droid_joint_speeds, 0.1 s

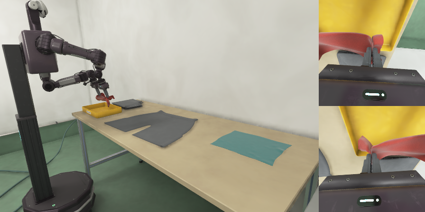R joints 71 19 -93 88 -72 -32 153, 499 -25 158, 28 1 -96, -3 100 0, 2. L joints 4 6 -23 104 34 -91 -10, 493 147 156, 27 0 -96, -1 100 0, 3. Torso joints 881. Base. Camera -179 -1609 455, 60 76 -24, 77 -63 -5

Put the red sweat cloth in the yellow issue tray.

[0.00, -0.12, 0.01, -0.30, 0.09, 0.06, -0.19, 0.98, 0.13, -0.13, 0.14, -0.23, -0.08, 0.07, -0.08, 1.00, 0.000, 0.000, 0.000, 0.00]
